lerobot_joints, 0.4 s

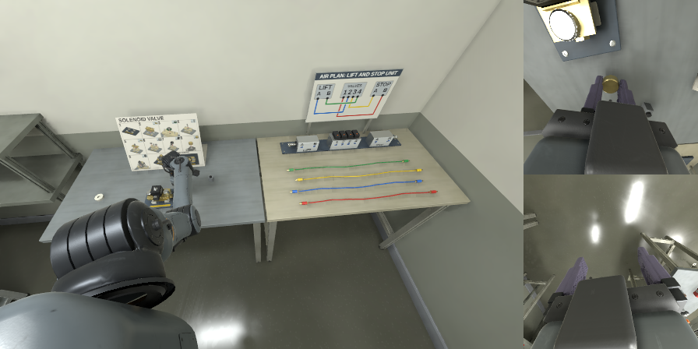R joints -30 98 12 120 -71 -3 122, 330 -457 262, 0 0 -100, 0 -100 0, 94. L joints 6 24 83 61 34 -84 23, 74 760 50, 0 0 -100, 64 77 0, 30. Torso joints 632. Base. Head 66 52. Camera 191 69 899, 25 57 -78, 91 -41 0
{"right_j1.pos": -30.4, "right_j2.pos": 97.6, "right_j3.pos": 12.2, "right_j4.pos": 120.0, "right_j5.pos": -70.8, "right_j6.pos": -3.3, "right_j7.pos": 122.2, "right_grip.pos": 100, "left_j1.pos": 6.1, "left_j2.pos": 24.1, "left_j3.pos": 82.9, "left_j4.pos": 60.9, "left_j5.pos": 33.9, "left_j6.pos": -84.4, "left_j7.pos": 22.7, "left_grip.pos": 31, "t1.pos": 632.2, "forward.pos": 0.0, "left.pos": 0.0, "turn_left.pos": 0.0, "pan.pos": 66.0, "tilt.pos": 51.7}

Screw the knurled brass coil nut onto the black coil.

{"right_j1.pos": -30.5, "right_j2.pos": 97.7, "right_j3.pos": 12.2, "right_j4.pos": 120.0, "right_j5.pos": -70.7, "right_j6.pos": -3.3, "right_j7.pos": 122.3, "right_grip.pos": 100, "left_j1.pos": -2.4, "left_j2.pos": 25.3, "left_j3.pos": 87.2, "left_j4.pos": 70.1, "left_j5.pos": 34.5, "left_j6.pos": -96.5, "left_j7.pos": 18.4, "left_grip.pos": 22, "t1.pos": 632.2, "forward.pos": 0.0, "left.pos": 0.0, "turn_left.pos": 0.0, "pan.pos": 65.9, "tilt.pos": 51.7}
